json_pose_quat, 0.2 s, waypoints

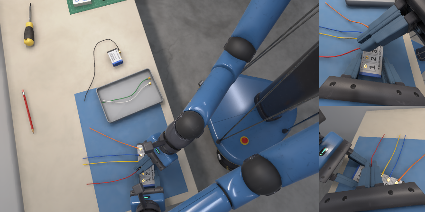R 640 164 63, 74 26 -61, 33 -94 0, 5. L 629 194 22, -13 -69 -71, -98 19 0, 50. Camera 588 222 840, -8 -29 -96, -96 29 -1
{"right": {"position": [0.640, 0.164, 0.063], "rotation": [0.074, -0.886, -0.152, -0.433], "gripper": 0.005}, "left": {"position": [0.629, 0.194, 0.022], "rotation": [0.292, 0.591, -0.712, 0.241], "gripper": 0.050}}

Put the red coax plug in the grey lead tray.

{"right": {"position": [0.639, 0.161, 0.093], "rotation": [0.073, -0.885, -0.152, -0.434], "gripper": 0.000}, "left": {"position": [0.628, 0.194, 0.022], "rotation": [0.289, 0.590, -0.715, 0.241], "gripper": 0.058}}
